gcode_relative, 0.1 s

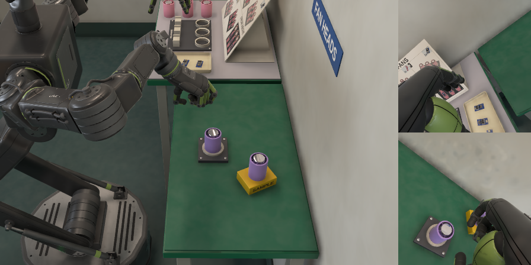R 457 -117 183, 0 0 -100, 100 -6 0, 27, tips 16 18 107, 16 76 108, 6 43 74, -10 40 66, -21 39 60. L 382 269 272, 0 0 -100, -100 0 0, 96, tips 15 12 123, 21 -106 124, 4 -106 125, -13 -107 122, -28 -104 102. Camera 446 -1043 952, 2 73 -69, 100 -3 0

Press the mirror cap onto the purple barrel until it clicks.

G4 P0
